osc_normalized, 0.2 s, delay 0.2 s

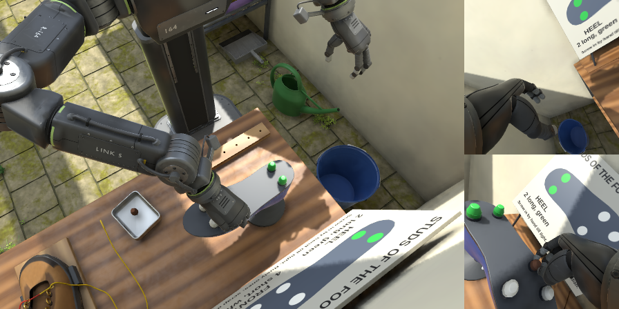R 593 -166 194, 0 0 -100, 92 39 0, 0, tips 6 34 101, 22 50 106, 4 40 102, -9 36 47, -18 35 43. L 450 204 286, 0 0 -100, -95 -32 0, 53, tips 13 -7 104, 20 -72 106, 5 -72 105, -8 -34 55, -18 -33 50. Base. Camera 762 -246 864, -39 20 -90, 52 86 -4

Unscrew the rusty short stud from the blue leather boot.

[-0.005, 0.008, 0.005, -0.003, 0.001, 0.000, 1.00, -0.003, -0.003, 0.021, 0.002, 0.007, 0.013, 0.000, 0.000, 0.000, 0.000, 0.000, 0.000, 0.000, 0.000, 0.000, -0.007, 0.009, 0.001, 0.000, 0.000, 0.000, -0.31, 0.000, 0.000, 0.000, 0.000, 0.000, 0.000, 0.000, 0.000, 0.000, 0.000, 0.000, 0.000, 0.000, 0.000, 0.000, 0.000, 0.000, 0.000]
